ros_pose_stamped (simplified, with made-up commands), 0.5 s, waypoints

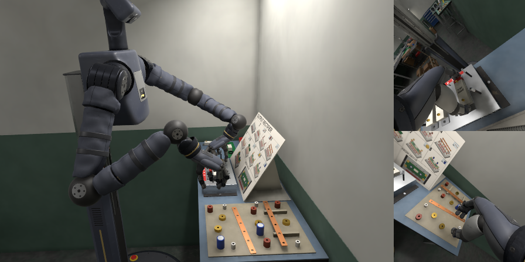R 385 -280 1030, 0 0 -100, 100 9 0, 33, tips 15 23 125, 24 71 125, 6 70 125, -10 40 66, -21 39 59. L 423 143 920, 0 -2 -100, 100 3 0, 79, tips 15 -3 124, 24 -98 127, 6 -96 125, -10 -43 56, -22 -42 51. Base. Camera 369 -1039 1475, -3 95 -32, 100 2 -4
right_pose: {position: {x: 0.3848, y: -0.2797, z: 1.0299}, orientation: {x: -0.674, y: -0.739, z: -0.001, w: 0.001}}
right_gripper: {position: 0.0329}
right_thumb: {thumb_x: 0.0152, thumb_y: 0.0227, thumb_z: 0.1248}
right_index: {index_x: 0.0238, index_y: 0.0709, index_z: 0.1248}
right_middle: {middle_x: 0.0060, middle_y: 0.0703, middle_z: 0.1248}
right_ring: {ring_x: -0.0099, ring_y: 0.0401, ring_z: 0.0659}
right_little: {little_x: -0.0210, little_y: 0.0389, little_z: 0.0593}
left_pose: {position: {x: 0.4230, y: 0.1426, z: 0.9199}, orientation: {x: 0.696, y: 0.718, z: -0.005, w: 0.006}}
left_gripper: {position: 0.0795}
left_thumb: {thumb_x: 0.0151, thumb_y: -0.0028, thumb_z: 0.1243}
left_index: {index_x: 0.0235, index_y: -0.0982, index_z: 0.1267}
left_middle: {middle_x: 0.0062, middle_y: -0.0963, middle_z: 0.1252}
left_ring: {ring_x: -0.0103, ring_y: -0.0430, ring_z: 0.0556}
left_little: {little_x: -0.0221, little_y: -0.0422, little_z: 0.0506}
base: {forward: 0.0000, left: 0.0000, turn_left: 0.000}

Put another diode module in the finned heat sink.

right_pose: {position: {x: 0.3848, y: -0.2797, z: 1.0300}, orientation: {x: -0.674, y: -0.739, z: -0.001, w: 0.000}}
right_gripper: {position: 0.0332}
right_thumb: {thumb_x: 0.0153, thumb_y: 0.0222, thumb_z: 0.1240}
right_index: {index_x: 0.0238, index_y: 0.0711, index_z: 0.1249}
right_middle: {middle_x: 0.0060, middle_y: 0.0705, middle_z: 0.1249}
right_ring: {ring_x: -0.0102, ring_y: 0.0402, ring_z: 0.0660}
right_little: {little_x: -0.0210, little_y: 0.0388, little_z: 0.0599}
left_pose: {position: {x: 0.4217, y: 0.1605, z: 0.9449}, orientation: {x: 0.696, y: 0.718, z: 0.001, w: 0.001}}
left_gripper: {position: 0.0960}
left_thumb: {thumb_x: 0.0151, thumb_y: 0.0092, thumb_z: 0.1243}
left_index: {index_x: 0.0234, index_y: -0.1054, index_z: 0.1238}
left_middle: {middle_x: 0.0062, middle_y: -0.1026, middle_z: 0.1253}
left_ring: {ring_x: -0.0102, ring_y: -0.0404, ring_z: 0.0635}
left_little: {little_x: -0.0211, little_y: -0.0397, little_z: 0.0572}
base: {forward: 0.0000, left: 0.0000, turn_left: -0.001}
